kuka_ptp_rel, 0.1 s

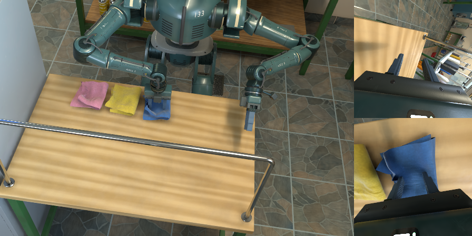R joints 86 29 -102 118 80 -80 86, 347 -69 817, 0 0 -100, -9 100 0, 49. L joints 66 74 -67 127 44 -64 -31, 509 300 957, 76 -1 -65, 65 -1 76, 49. Torso joints 334. Base. Camera 1479 34 2210, -61 -1 -79, -10 99 7

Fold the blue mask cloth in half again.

R: PTP_REL {A1 -0.12, A2 -0.04, A3 -0.06, A4 0.93, A5 -0.32, A6 -0.14, A7 1.00}
